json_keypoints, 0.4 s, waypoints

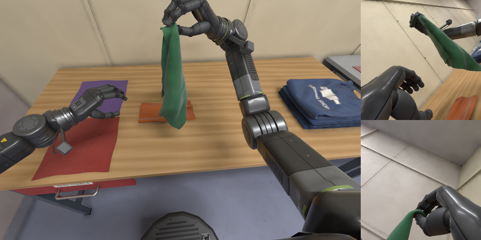R 490 -26 1245, -33 92 -20, -7 19 98, 0, tips 16 47 121, 21 60 126, 4 57 124, -13 54 122, -28 56 109. L 478 163 1011, 48 -60 -64, -40 50 -77, 48, tips 15 -15 124, 21 -78 126, 4 -78 126, -13 -79 122, -27 -81 110. Base. Head -6 49. Camera 87 -6 1388, 63 -7 -77, -10 -99 0
{"right": {"points": [530.0, -136.6, 1269.6, 490.6, -28.1, 1235.3, 489.1, -24.3, 1254.9], "thumb": [16.0, 46.9, 120.9], "index": [21.4, 60.0, 125.6], "middle": [3.8, 57.4, 124.2], "ring": [-12.8, 54.5, 121.6], "little": [-28.1, 56.2, 109.0]}, "left": {"points": [420.7, 235.1, 1087.8, 464.6, 180.0, 984.9, 491.6, 146.0, 1037.1], "thumb": [15.0, -15.3, 124.2], "index": [21.1, -78.1, 125.5], "middle": [3.9, -78.3, 125.6], "ring": [-12.9, -79.2, 121.7], "little": [-27.4, -81.4, 109.5]}, "base": [0.0, 0.0, 0.000], "head": [-0.100, 0.849]}

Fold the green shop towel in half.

{"right": {"thumb": [17.9, 59.5, 115.0], "index": [20.4, 47.4, 121.4], "middle": [4.1, 53.5, 122.4], "ring": [-12.8, 54.4, 121.7], "little": [-28.0, 56.2, 109.0]}, "left": {"points": [417.6, 236.0, 1088.3, 460.8, 177.5, 987.0, 489.6, 146.5, 1039.7], "thumb": [14.9, -15.5, 124.2], "index": [21.1, -77.9, 125.5], "middle": [4.0, -78.8, 125.5], "ring": [-12.9, -78.2, 121.7], "little": [-27.2, -80.7, 109.5]}}
